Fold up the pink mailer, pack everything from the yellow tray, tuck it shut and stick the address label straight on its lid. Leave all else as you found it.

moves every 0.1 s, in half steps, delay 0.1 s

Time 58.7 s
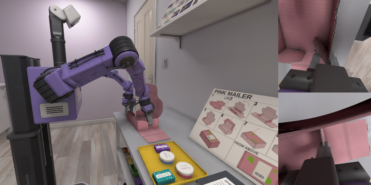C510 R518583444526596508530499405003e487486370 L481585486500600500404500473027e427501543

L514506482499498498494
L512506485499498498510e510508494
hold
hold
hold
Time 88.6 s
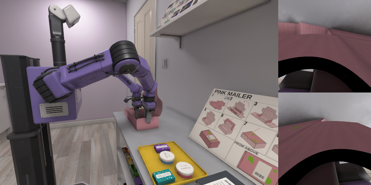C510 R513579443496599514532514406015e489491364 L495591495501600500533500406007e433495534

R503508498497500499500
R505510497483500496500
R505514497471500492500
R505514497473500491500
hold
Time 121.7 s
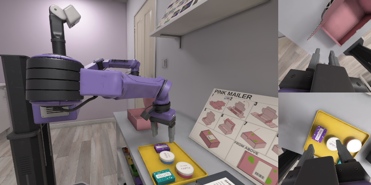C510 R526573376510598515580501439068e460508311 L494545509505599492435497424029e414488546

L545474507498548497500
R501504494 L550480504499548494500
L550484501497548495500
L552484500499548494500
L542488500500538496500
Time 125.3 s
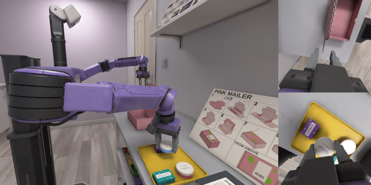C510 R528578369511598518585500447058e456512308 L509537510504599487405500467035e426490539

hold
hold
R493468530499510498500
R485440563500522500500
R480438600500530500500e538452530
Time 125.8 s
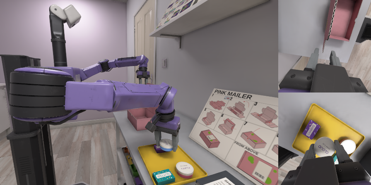C510 R528575372512598518583500445058e457512308 L509537510504599487405500467035e426490539

R479458622500534500500e557442549
R481480635500534500500 L499500503
R483490638500534500500
R481496639503534501500
R481496639502534499500
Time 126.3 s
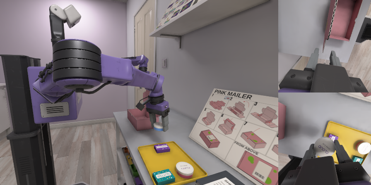C510 R524568394515598514569499428058e469499319 L509537510504599487405500467035e426490539

R481494639502534499500e560442618
R482494641502534499500
R481496639503534501500
R479496640503532501500e532462638
R477496640502532499500e523472639
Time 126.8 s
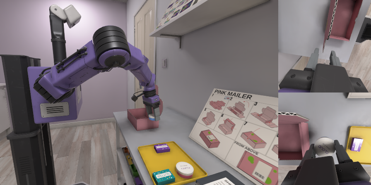C510 R520567427518598509547499412058e481486345 L509537510504599487405500467035e426490539

R472496640502528499500e514480640
R468498638502520499500e507490635
R468500638e501500629
R467500636e495510624
R467502636e489518622
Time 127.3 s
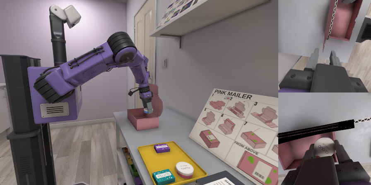C510 R515567453520598506532499405058e484482374 L509537510504599487405500467035e426490539

R469510635e486530620
R471528627e482542615
R481564594e489554592
R493596556e498564565
R503606524e506562539
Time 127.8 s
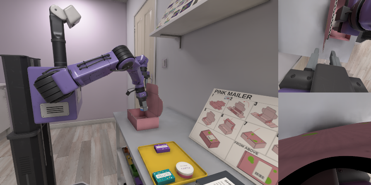C510 R509573481519598506532499405058e482488399 L509537510504599487405500467035e426490539

R504592507e508552524
R503566501
R502544499
R502524499
R502510499500500500513
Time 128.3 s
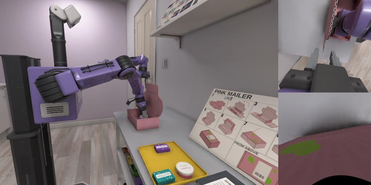C510 R509589483520598507532500405058e483498405 L509537510504599487405500467035e426490539

hold
hold
R500500500
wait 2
R499454498
R499410494e497452476
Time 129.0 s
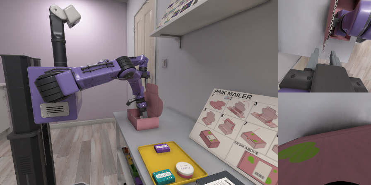C510 R509590483520598507532500405071e483499405 L509537510504599487405500467035e426490539

R502380477e497432454
R508386452e501432438
R516418419e508438415
R524452391e514452394
R528480371e515466382
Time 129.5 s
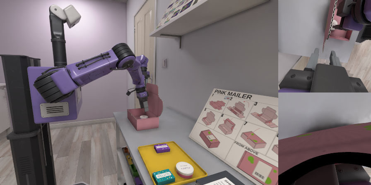C510 R510570476520598507532500405071e483487396 L509537510504599487405500467035e426490539

R530492363e510476376
R531496360498506501500e502480379
R528498360498516501500e495484383
R529500359498530501500e487484393
R531502360498540501500e482488400
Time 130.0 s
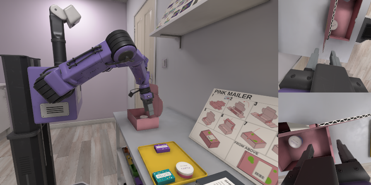C510 R516567449520598507529501404071e484481370 L509537510504599487405500467035e426490539

R532502362498546501500e477490406
R533504361498550501500e474494413
R533506361498550501500e471498417
R535508360498550501500e471502419
R536508362498550501500e470508422
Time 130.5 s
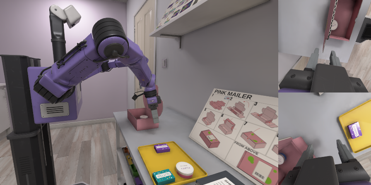C510 R523568420521598500498501400071e479479350 L509537510504599487405499467035e426491539

R536508362498550501500e469512425
R536508362498552501500e467514429
R535508360498552501500e467518433
R533510361497552499500e466518439
R533510361497550499500e468522442
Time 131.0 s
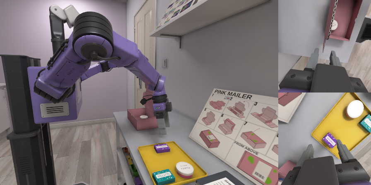C510 R531569388519598492459501409071e473482334 L509537510504599487405500467035e426490539

R534510363497550499500e471522450
R537514363498550501500e475524457
R536532369500550500500e487530468
R533546380500548500500e496528479
R523540417497534499500e501520490
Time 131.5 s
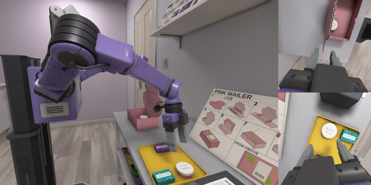C510 R538573360515598486429501429071e467487323 L509537510504599487405500467035e426490539

R513522454497518499500
hold
R501500497
hold
hold
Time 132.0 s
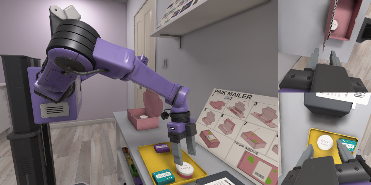C510 R540577352513598484422500438071e467490322 L509537510504599487405500467035e426491539

R501508502500488500500
R502516503500476500500
R503522505500464500500
R503522505500460500500
R503524505500460500500
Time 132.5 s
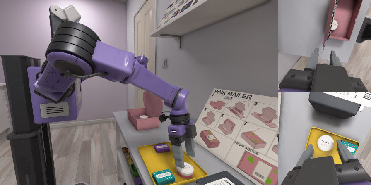C510 R541580353515598485431500427071e467491321 L509537510504599487405500467035e426491539

R502526503500462500500
R501534502500474500500e502522492
R501542502e508522497
R500540500e511516503
R500534500
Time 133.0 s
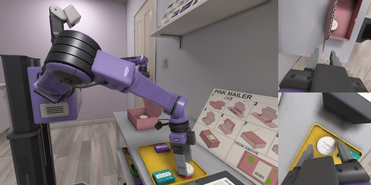C510 R541587353518598489447500415071e467496319 L509537510504599487405500467035e426491539

hold
hold
hold
hold
R500500500500500500481
hold
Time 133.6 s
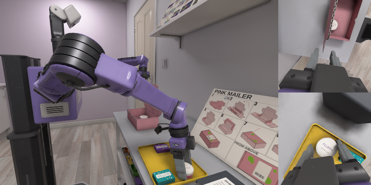C510 R541590353518598489447500415071e469497320 L509537510504599487405500467035e426490539

hold
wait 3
R500498500
R500486500
R500468500
R500440500
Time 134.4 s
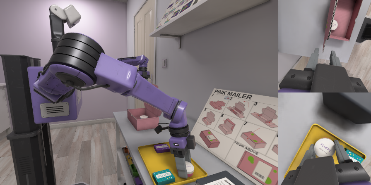C510 R541589353518598489447500415058e468497320 L509537510504599487405500467035e426490539

R498422501
R498436501e481490488
Re490500492
hold
R502498499500500500500
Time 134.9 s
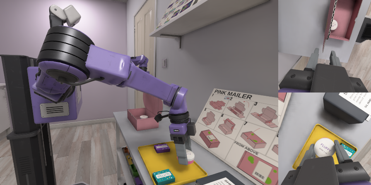C510 R541577353518598489448500415058e465494318 L509537510504599487405500467035e426491539

hold
hold
R490468530500486500500
R481442559500472500500
R472438595500460500500
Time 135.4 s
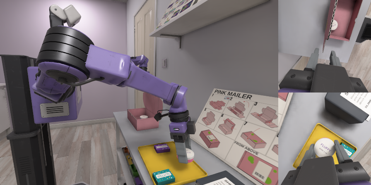C510 R541575355518598490451500413058e464494318 L509537510504599487405500467035e426490539

R466458616500456500500
R465480628500456500500e526468541
R464492631501456502500e531474546
R464498631501456502500e536476553
R462498632501456502500e537476559
